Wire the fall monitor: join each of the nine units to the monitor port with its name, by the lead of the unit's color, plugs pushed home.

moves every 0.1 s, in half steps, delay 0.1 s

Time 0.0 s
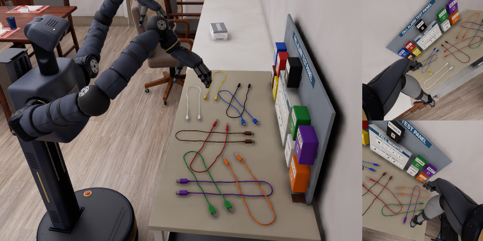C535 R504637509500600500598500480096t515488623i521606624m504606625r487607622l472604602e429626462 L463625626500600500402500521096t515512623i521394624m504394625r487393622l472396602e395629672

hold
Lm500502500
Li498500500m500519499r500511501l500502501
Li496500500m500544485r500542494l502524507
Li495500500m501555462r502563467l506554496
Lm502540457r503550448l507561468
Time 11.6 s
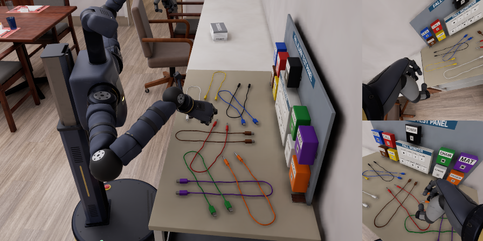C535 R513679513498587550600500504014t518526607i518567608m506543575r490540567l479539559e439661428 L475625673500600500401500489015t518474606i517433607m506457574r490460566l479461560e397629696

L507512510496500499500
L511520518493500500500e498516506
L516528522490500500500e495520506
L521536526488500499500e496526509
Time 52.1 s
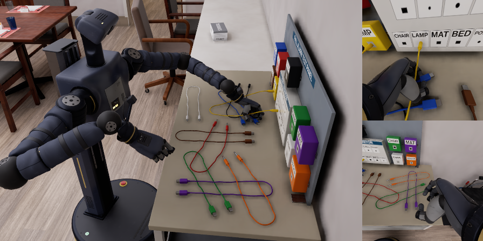C535 R476679465521587545590500457014t518526607i518567608m506543575r490540567l479539559e371662424 L582736581514586451404500473004t519467607i518440608m506456571r490460563l479461557e496685657

L500488500m500500497r500500497l500500498
L501478498t504470474i509534471m500500497r500500497l500500498
L500468497
L498454499m500500497r500499497l500499498
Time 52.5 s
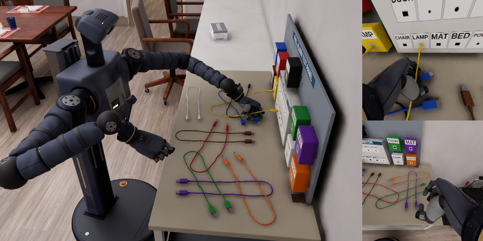C535 R476679465521587545590500457014t518526607i518567608m506543575r490540567l479539559e371662424 L582733581514586451404500473003t519464606i518437609m506456567r490460560l479460554e496685658

L500440500e502474507
L500432500e502472507
L500432500t504470474m500499498r499499499l500499499e505472504
L500456500e503482502
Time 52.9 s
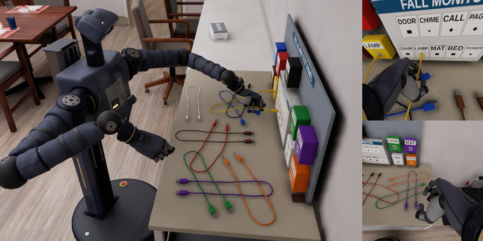C535 R476679465521587545590500457014t518526607i518567608m506543575r490540567l479539559e371661424 L582721581514586451404500473002t519464606i518437609m506456564r490459557l478459552e497680659

Le499498502
Lr500498499l500500499
hold
L500498500
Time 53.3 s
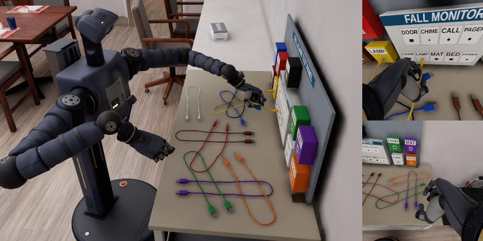C535 R476679465521587545590500457014t518526607i518567608m506543575r490540567l479539559e371661424 L582716581514586451404500473003t519464606i518437609m506455563r490458556l478458551e497678659

L500494500
L500466500
L500434500500498500500
L500406500500492500500
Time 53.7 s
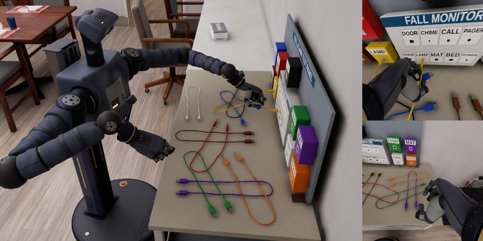C535 R476679465521587545590500457014t518526607i518567608m506543575r490540567l479539559e371661424 L582713581514586451404500473003t519464606i518437609m506455563r490457556l478458551e497678659

L498390499498484499500e516464489
L497378500500474497500
L498376506501468498500
L501382528501466498500
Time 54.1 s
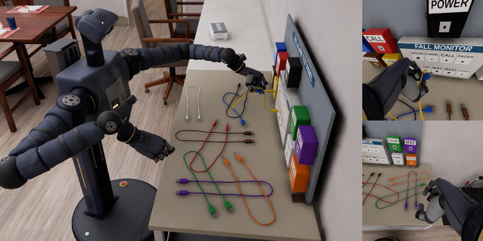C535 R476679465521587545590500457014t518526607i518567608m506543575r490540567l479539559e371661424 L582690581521586453408501462003t519464606i518437609m506455563r490457556l478458551e500671657

L508398556502466497500
L514438588502468497500e492474514
L520478610501468498500e476486535
L522506621501466498500e469498542
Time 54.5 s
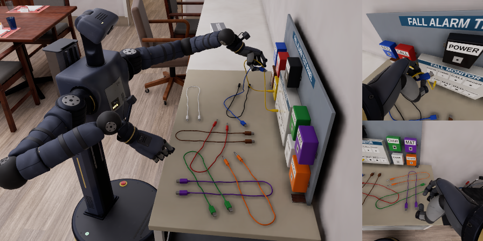C535 R476679464521586545590500457014t517526607i518567608m506543575r490540567l479539559e371661424 L584670593533586460420503440003t519464606i518437609m506455563r490457556l478458551e502664655

L521516623502466497500e470500540
L522520621502466497500
L522520621502466497500
L521520618502466497500
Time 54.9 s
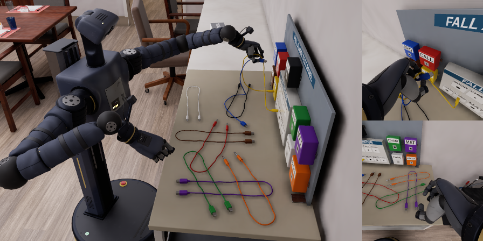C535 R476679465521587545590500457014t518526607i518567608m506543575r490540567l479539559e371662424 L589672620543585471438505422003t519464606i518437609m506455563r490457556l478458551e495663663

L521522618504466498500
L523522620503466500500
L528526616503466500500e494498505
L537536600504468498500
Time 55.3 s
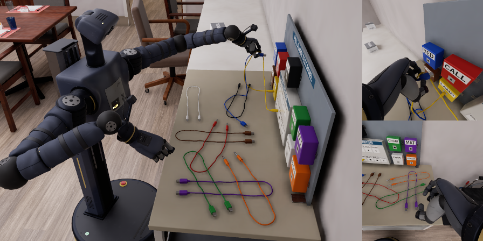C535 R476679465521587545590500457014t518526607i518567608m506543575r490540567l479539559e371662424 L594677646550585484459507409003t519464606i518437609m506455563r490457556l478458551e492665667

L547542577502472497500
L546544542501482498500
L539538512
L524524498
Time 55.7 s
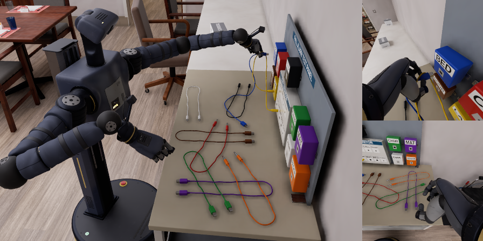C535 R476679465521587545590500457014t517526607i518567608m506543575r490540567l479539559e371661424 L603686663553585495477508403003t519464606i518437609m506455563r490457556l478458551e496666663

L512512497
hold
L501502498
L501500498500498500500
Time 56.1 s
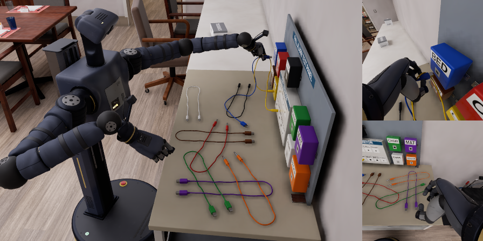C535 R476679465521587545590500457014t518526607i518567608m506543575r490540567l479539559e371661424 L607689663553585496478509403003t519464606i518437609m506455563r490457556l478458551e498667660

hold
hold
L499500502
hold
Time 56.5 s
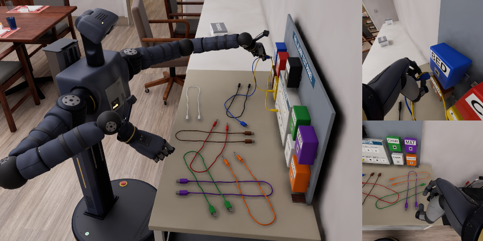C535 R476679464521587545590500457014t518526607i518567608m506543575r490540567l479539559e371661424 L607690663553585496479509403003t519464606i518437609m506455563r490457556l478458551e499667659

hold
hold
L506498499503500502500
L512498497504498505500
L514498495
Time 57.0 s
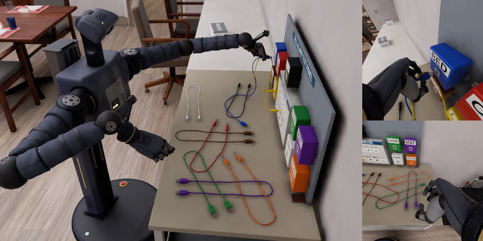C535 R476679465521587545590500457014t518526607i518567608m506543575r490540567l479539559e371661424 L607690663552585497479509403003t519464606i518437609m506455563r490457556l478458551e499667659

L511498496
L508498499
L507500500
L504500501
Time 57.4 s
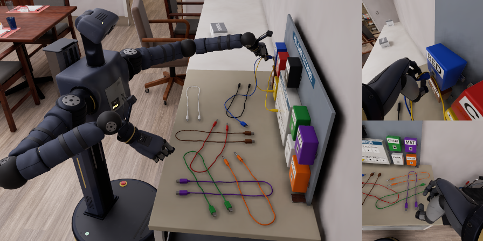C535 R476679465521587545590500457014t518526607i518567608m506543575r490540567l479539559e371661424 L610689662551586498479510403003t519464606i518437609m506455563r490457556l478458551e502666655

L506500499
L506500499
L506498499
hold
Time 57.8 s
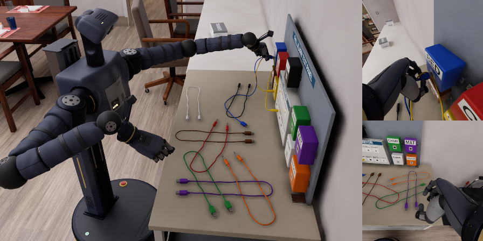C535 R476679465521587545590500457014t518526607i518567608m506543575r490540567l479539559e371661424 L611689662551586498479510403003t519464606i518437609m506455563r490457556l478458551e503666654

L504500498
hold
hold
L510500497
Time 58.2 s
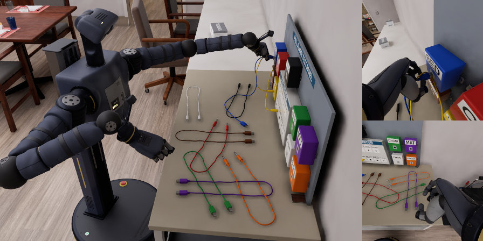C535 R476679465521587545590500457014t518526607i518567608m506543575r490540567l479539559e371661424 L611689663551586498480510403003t518464606i517437609m506455563r490457556l478458551e503666653

L515500496
L516500495
L516500495
L518500493
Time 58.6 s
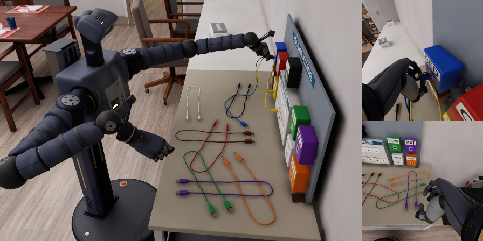C535 R476679465522587545590500457014t518526607i518567608m506543575r490540567l479539559e371661424 L612689663551586498480510402003t517463606i517436609m506455563r490457556l478458551e504666651

L519500494
L519502494t506473477i510537469
L518502496
hold
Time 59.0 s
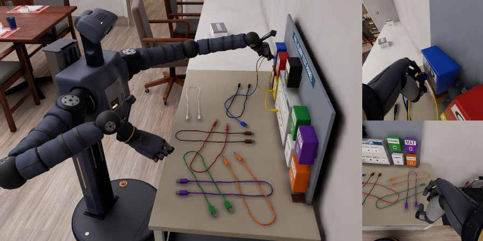C535 R476679465522586545590500457014t518526607i518567608m506543575r490540567l479539559e371661424 L614689662551586498480510402002t516462604i517434609m506455563r490457556l478458551e506665648

hold
L511502498
hold
Lt507473479
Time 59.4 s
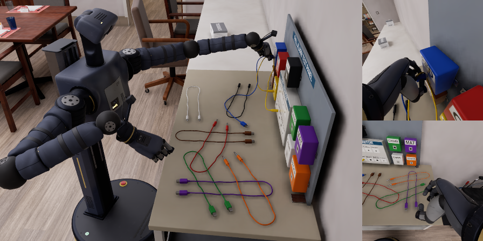C535 R476679464522586545590500457014t518526607i518567608m506543575r490540567l479539559e371661424 L615689662551586498480510402002t516462603i517434609m506455563r490457556l478458551e506665647

hold
L504500498
L498500499t507474480i509536471
Lt504480487i507531478m500500502r500501502l500501501
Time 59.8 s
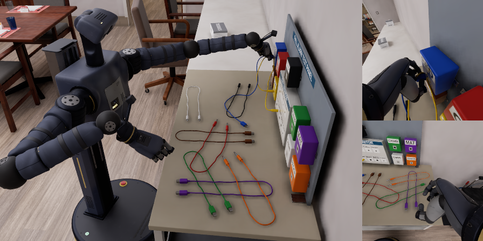C535 R476679465522586545590500457014t518526607i518567608m506543575r490540567l479539559e371661424 L615689662551586498480510403002t516462604i517434609m506455563r490457556l478458551e506665648

Lt502495498i503517492m500501506r500502505l501502505
Lt501506503i501504498m500503509r500504507l500501506
Lt500507502i500501498m500501509r500502507l501501507
Lt500507501i500500498m500499509
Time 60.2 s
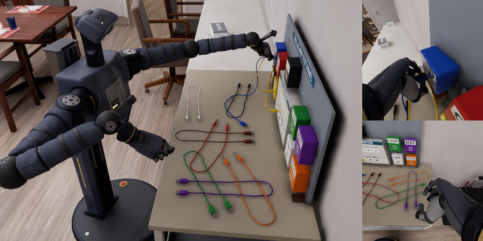C535 R476679465521587545590500457014t518526607i518567608m506543575r490540567l479539559e371661424 L615689662551586498480510403003t518465605i517437609m506457568r490459561l478460555e506665649

L498500496t500504501m500498507r500499503
L484502501500496500500t500501500m499498506
L470504507500492500500t500499500m499498504r500500501
L466504509502490501500i501503498
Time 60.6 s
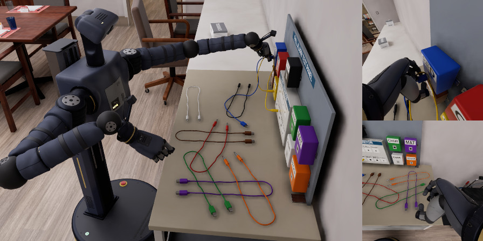C535 R476679464521587545590500457014t518526607i518567608m506543575r490540567l479539559e371661424 L613689662551586498481510402010t517471607i517434608m506457576r490460566l479461559e505666650

L467500508500492500500i501504498m500499501
L479498504500494500500
Lm500499500
Lm500499499
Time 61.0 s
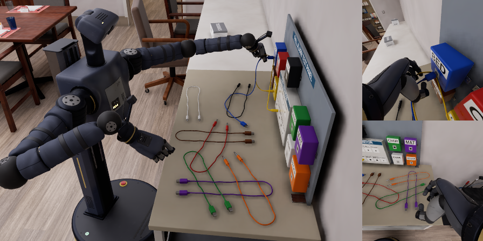C535 R476679464521587545590500457014t518526607i518567608m506543575r490540567l479539559e371661424 L608690663551586502486510401009t517470606i518437607m506456578r490460566l479461559e502667655

Lt500497500i500504500m500500498
L500500500t500496500i500504501m500501498
Lt500495500i500504501m500501498
Li500505501
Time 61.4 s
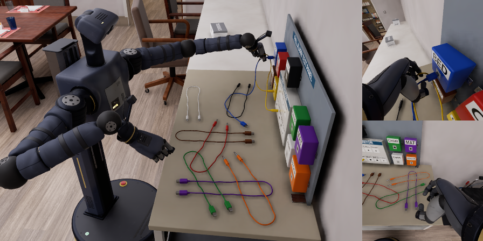C535 R476679465521587545590500457014t518526607i518567608m506543575r490540567l479539559e371661424 L607690664551586502487510401005t517468607i518440607m506456575r490460566l479461559e502667655

Li500505500
Lt500498500i501506500
Lt500498500i501506499
Lt500497500i501506499
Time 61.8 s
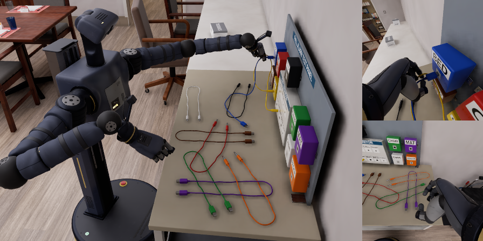C535 R476679465521587545590500457014t518526607i518567608m506543575r490540567l479539559e371661424 L607690664551586502487510401000t517464607i519445609m506457574r490460566l479461559e502667655

Lt500497500i500501499
L506500499t500500499i500502498
L511500498t502489493i503512492m500500499r500500498l500500499
L515500496t503482488i504519486m500500497r500500497l500500497
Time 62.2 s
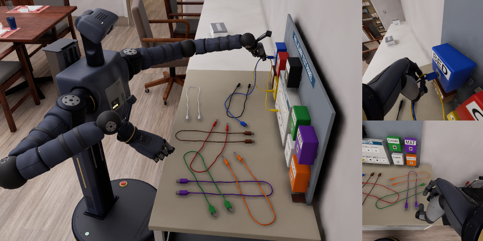C535 R476679465521587545590500457014t518526607i518567608m506543575r490540567l479539559e371661424 L607690664551586502487510401000t517463607i519446609m506456574r490460566l479461559e502667655

L515500496t505476483i506524480m500500497r500500497l501500497
L518502493t505474481i506525478m500500497r500500497
L520504493t507473480i506525477m500500497r500500497l501499498
L522504491t508471476i507526473m500500497r500500497l500500498
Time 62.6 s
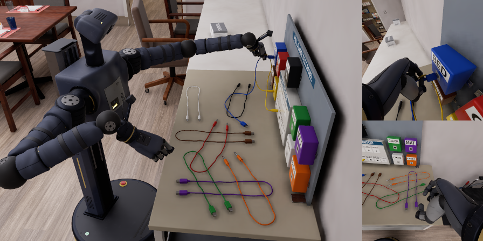C535 R476679465522586545590500457014t518526607i518567608m506543575r490540567l479539559e371661424 L608690665551586502488510401000t515460604i520451606m506456571r490460563l479461556e503667653

L526504489t509471476m500500497r500500497l500500498
R506502499 L527504490500502500500t509471475i507527472m500500497r500499497l500500498
L524504488m500500497l500499498
Lm500500497r500499498l500499498
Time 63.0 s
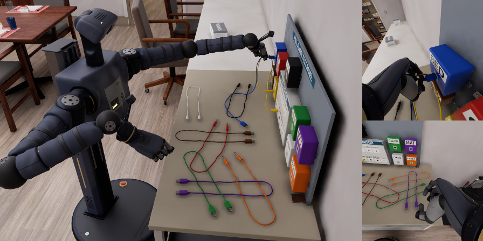C535 R476679465522586545590500457014t518526607i518567608m506543575r490540567l479539559e371661424 L610690665550586503488510401000t513457604i520451606m506456567r490460559l479460554e504667651

hold
Lm500499498r500499498l500499498
hold
Lt512474476r499499499
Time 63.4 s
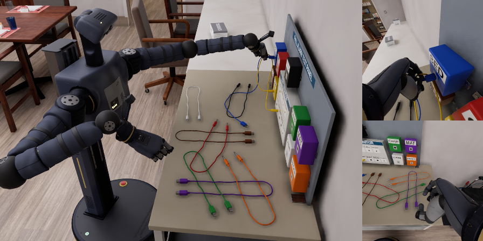C535 R475679465522586545590500457014t518526607i518567608m506543575r490540567l479539559e371661424 L610690665551586503488510401000t511455603i520451606m506456564r490459557l478459552e505667650

L517500488r499498500
hold
Lr500499500
hold
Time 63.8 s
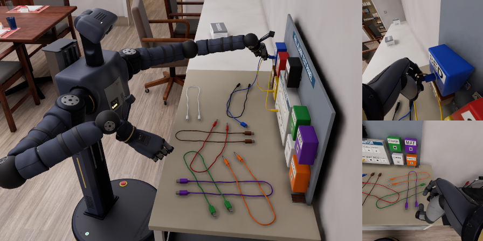C535 R475679465522587545590500457014t518526607i518567608m506543575r490540567l479539559e371661424 L611691665551586503488510401000t511454603i520451605m506455563r490457556l478458551e505667650

hold
L508498493500502500500
L498498499t512475477i507527473
L498498499t510482486i505520483m500500502r500501502l500501501e494492511
L500498497t507499498i500501497m500500504r500501503l501501503
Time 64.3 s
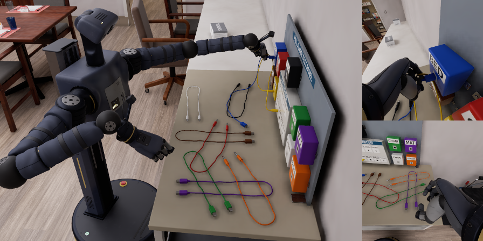C535 R476679465521587545590500457014t518526607i518567608m506543575r490540567l479539559e371661424 L611691665551586503488510401000t511454603i520451605m506455563r490457556l478458551e504667652

R500500500 L498498499t505514503i498486502m500502508r500502508l501502507
L498498499500500500500t505516504i498483502m500501509r500502507l500501505
R503500500 Lt507516505i498484502
Lt507513503i499489501m500500502r500500502l500500502
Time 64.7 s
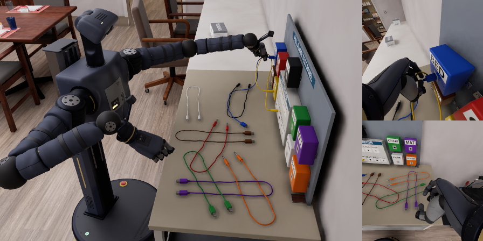C535 R476679464522586545590500457014t517526607i518567608m506543575r490540567l479539559e371661424 L610690665551586503488510401000t514464604i518440607m506457571r490459563l479461556e504666653

L505502494t507511503m500500501r500500502
R500502497 L507502488t506515502i499494500m500500501
Lt503523501i498490500l501500501
Lt502532509i498486510
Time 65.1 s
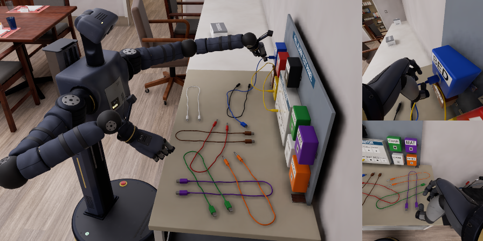C535 R476679465521587545590500457014t518526607i518567608m506543575r490540567l479539559e372661424 L609690667551586503489510401015t517473605i517429608m506457574r490460566l478461558e503666653

Lt501528509
Lt497504507l500500501
L499498502t496492504i500499502
L499500504t496490502
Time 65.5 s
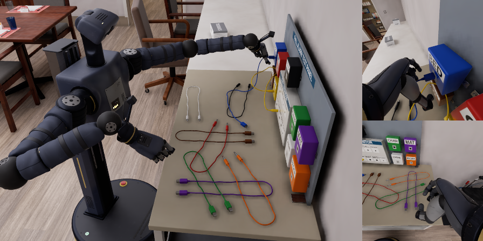C535 R476679464521586545590500457014t518526607i518567608m506543575r490540567l479539559e371661424 L611690664551586503488510401051t519502615i515415618m506457574r490460566l479461559e504666652

R502498501 L499500504
hold
L497496500
R498500499 L494494501
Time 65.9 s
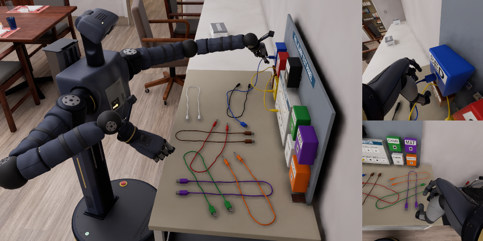C535 R476679465521587545590500457014t518526607i518567608m506543575r490540567l479539559e372661424 L610690665551586503488510401041t515492617i515415618m506457574r490460566l479461560e504666652

L492486504
L491482506
L492488504
hold
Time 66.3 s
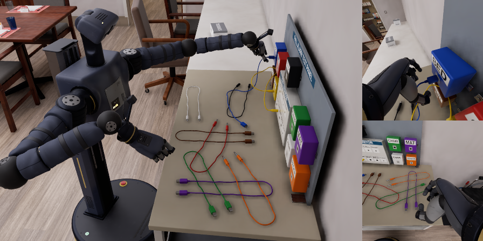C535 R476679465521587545590500457014t518526607i518567608m506543575r490540567l479539559e371661424 L609688666551586503488510401041t515492617i515415618m506457574r490460566l479461560e503665654

hold
L502500501
hold
hold
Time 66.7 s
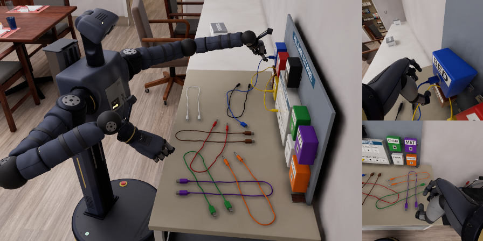C535 R476679465521587545590500457014t518526607i518567608m506543575r490540567l479539559e371661424 L608687666551586503488510401041t515492617i515415618m506457574r490460566l479461560e503665654

L477476500t500498497i500504494
L452452497500504500500t502488489i502512489
L437444481498512499500t502488490
L433456455497522500500t501490493i501509495
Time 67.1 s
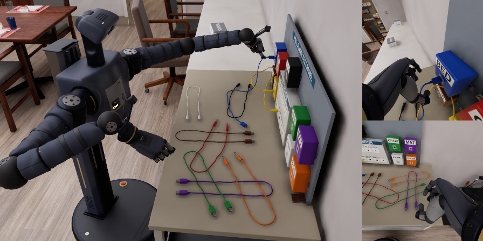C535 R477679464521587545590500457014t518526607i518567608m506543575r490540567l479539559e371661424 L604683666551586502487510401034t515487613i516421612m506457574r490460566l479461560e499664659

L442494424497528500500i500506499
L453532400497530500500i500505500
L458552389496530502500e480506520
L460556390496530502500t500499500
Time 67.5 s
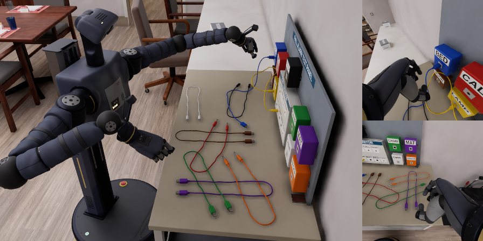C535 R476679465521587545590500457014t518526607i518567608m506543575r490540567l479539559e371661424 L591680650551586492469509405019t516478606i517431608m506457574r490460566l479461560e491665668

L459554392496530502500t501497500i500501500
L457556391496532502500t500501500
L458556389496532502500t500496499i501506498m500500499r500500498l500500499
L460556390495530504500t500498500i500501500m499500500r500500499l500501500
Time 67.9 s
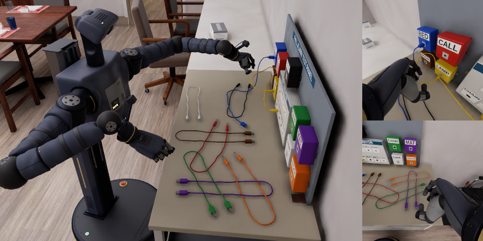C535 R476679464521587545590500457014t517526607i518567608m506543575r490540567l479539559e371661424 L582692626547586479449507414016t517476606i517432608m506457574r490460566l479461560e489668670

L460554390495530504500t500496499i500503499m500500499l500500499
L460554393498530503500t500500501i499497501m500500501r500500501l501500500e517516480
L460556393498530503500e521516476
L462556394496528502500
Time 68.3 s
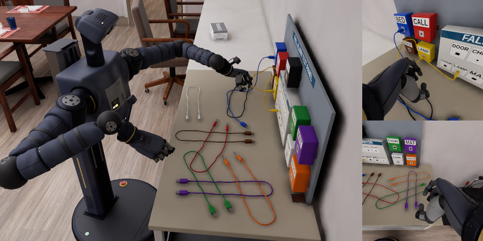C535 R476679465521587545590500457014t518526607i518567608m506543575r490540567l479539559e371661424 L573704602539586467431503428012t517473606i518435607m506457574r490460565l479461559e492672666

L465562404496528502500i500499500
L468566419498526503500
L480562450499518502500
L491554478
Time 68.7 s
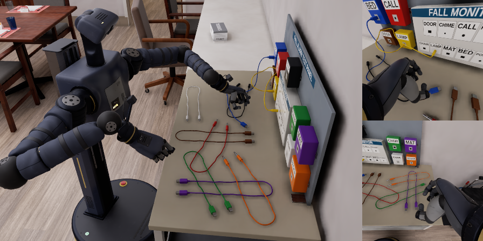C535 R476679464521587545590500457014t518526607i518567608m506543575r490540567l479539559e371661424 L565717581530586458418501443014t517474607i517432608m506457574r490460566l479461559e496678660

L499536494500504500500
L500518497
L500508500
hold
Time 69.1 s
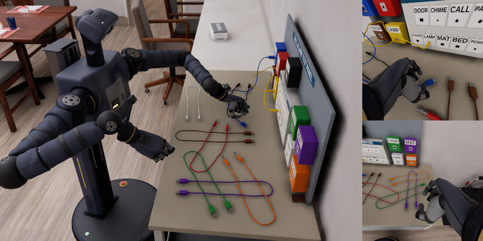C535 R476679465521587545590500457014t518526607i518567608m506543575r490540567l479539559e371661424 L564726578528586457415501447014t517474607i517432608m506457574r490460566l479461559e496681659

hold
hold
hold
L506514492
L512530484500500503500
